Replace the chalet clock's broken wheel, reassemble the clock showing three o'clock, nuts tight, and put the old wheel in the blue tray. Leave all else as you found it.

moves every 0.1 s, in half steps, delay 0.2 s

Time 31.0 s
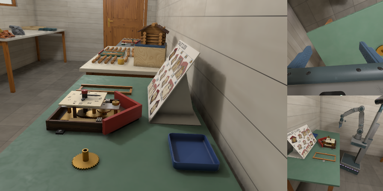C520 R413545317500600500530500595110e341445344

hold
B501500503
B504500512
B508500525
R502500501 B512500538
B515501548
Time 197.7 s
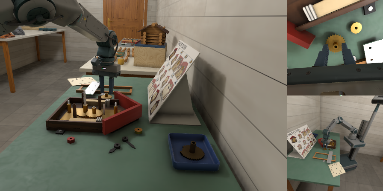C520 R464583473500600500404500527030e428496398

hold
R500498500500500500470
hold
hold
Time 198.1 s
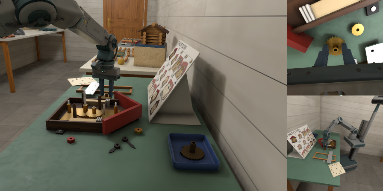C520 R463586473500600500404500527030e429497398

hold
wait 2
R500480500
R501456496500502500500
R502426480500506500500
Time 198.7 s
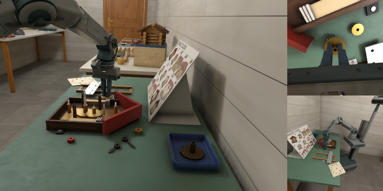C520 R464586473500600500404500527011e428497398

R503406460500512500500e486444458
R507404434500516500500e483436437
R510420410500518500500e478434425
R511452393500518500500e479444415
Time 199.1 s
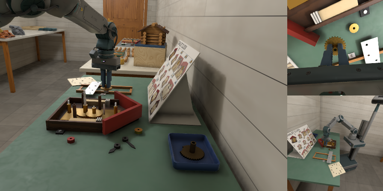C520 R464572469500600500405500532011e426489393

R512482383499518502500
R512512383499516502500
R510530394500514500500
R507538429500510500500
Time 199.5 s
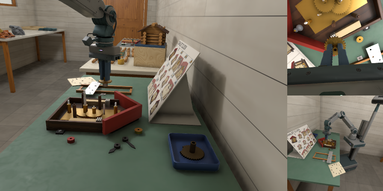C520 R466561447500600501410500544011e421476375

R503536463
R501522487
R500506497
R500500500500502500500
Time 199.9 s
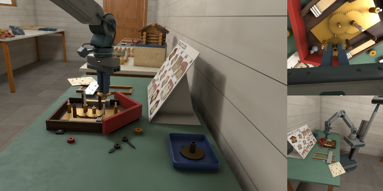C520 R468568430500600501414500551011e420474366

hold
R500500500500500500500
hold
R500506500
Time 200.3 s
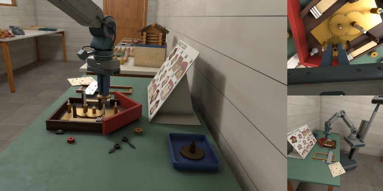C520 R468569430500600500414500551011e420474366

R500516500
R500520500e511512496
R500518500
hold
hold
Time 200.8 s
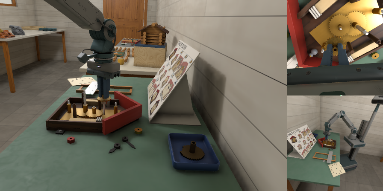C520 R468572430500600500414500551011e421476365

hold
R501510498
R501522498
R500532500
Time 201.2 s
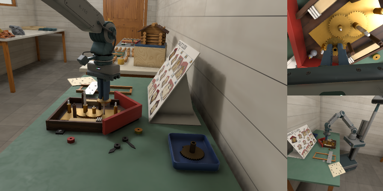C520 R468573430500600500414500551011e422476365

R500534500
R500532500
R500526500
R500514500
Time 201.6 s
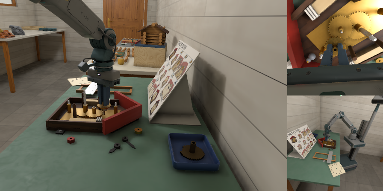C520 R468580430500600500414500551011e424479366

hold
hold
R500502500500500500519
hold
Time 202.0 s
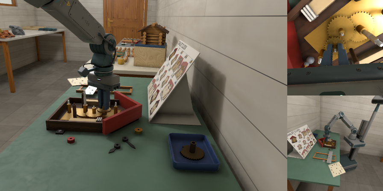C520 R468583430500600500414500551011e425480367

R500502500
hold
R500488500
R500470500
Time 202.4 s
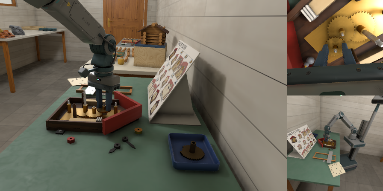C520 R468583430500600500414500551030e425480367

R498452506
R495442514500498500500
R487442542500494500535e490486515
R474452578500486500500e497500540
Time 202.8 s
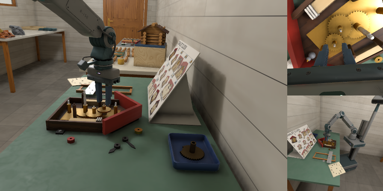C520 R467576431500600501414500551030e423478367

R464468604499480502500e503510564
R459482616499476502500e505520576
R460494619500476500500e507528580
R458504620500476500500e504534586
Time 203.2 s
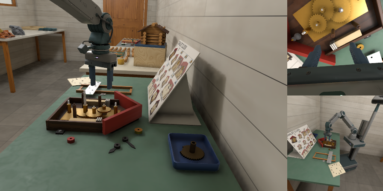C520 R462566449500600500409500541065e422477374

R458510620500476500500e503542591
R460516619500476500500
R461522617501476498500
R461528617501476498500
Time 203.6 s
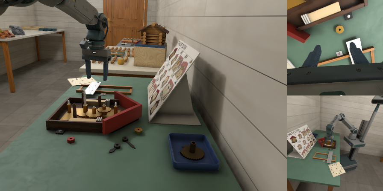C520 R453568475500600500403500523065e423484393

R461538612500478500500
R464546604500482500500
R474548581501486498500e478568574
R483544549
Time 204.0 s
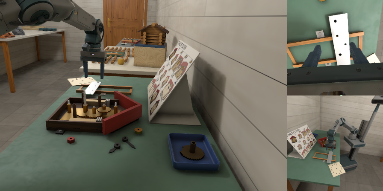C520 R445573497500600499400500508065e419497415

R494532522
R499514507
hold
hold
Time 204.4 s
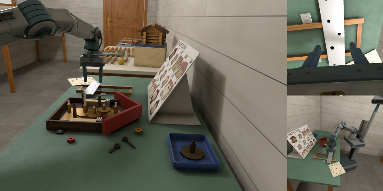C520 R441582509500600500400500502065e415508427

hold
hold
R500514500
R502528501
R500536500
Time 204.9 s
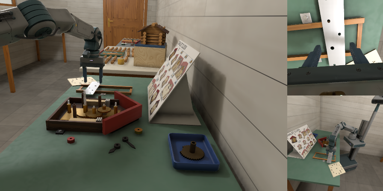C520 R441583509500600500400500502065e415508427

R500530500
R500518500
R500506500
hold
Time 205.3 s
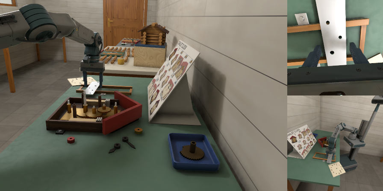C520 R441588509500600500400500502065e416511428

hold
hold
R500500500500500500460
R500500500500500500460
R500500500500500500460
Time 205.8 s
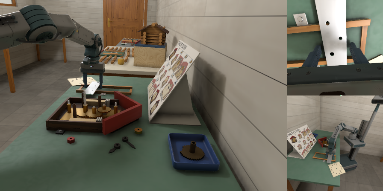C520 R441590509500600500400500502065e416511428

R500500500500500500490
R500500500500500500490
R500500500500500500490
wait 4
R501484498
R501466493500496500500
R505444470502484501500
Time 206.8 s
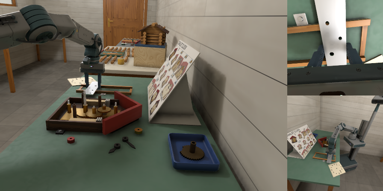C520 R441590510500600500400500502050e416511428

R508434443500470500500
R514436417500452500500e533436414
R515444401500438500500e536440398
R518452391500432500500e531444392
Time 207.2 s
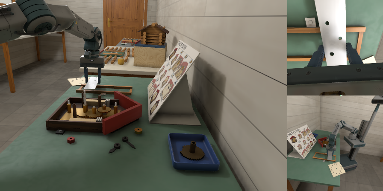C520 R442580503500600500401500490050e418503421

R515456388500432500500e524450391
R517462387499432502500
R518466385499432502500
R517468384500434500500
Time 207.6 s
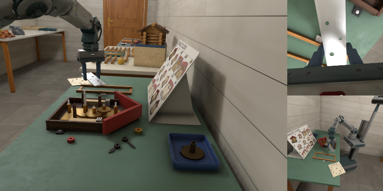C520 R446570481501600501417501445050e425490398

R517472384500434500500e504476386
R518476383498434499500e503486388
R519480384498436499500
R517486390500444500500
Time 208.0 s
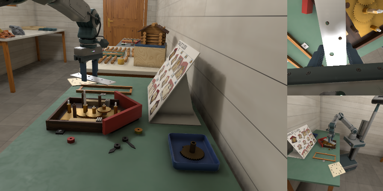C520 R449564456500600501454500411050e427483374

R515496401500456500500
R511510433500474500500
R506516463500490500500
R502512486
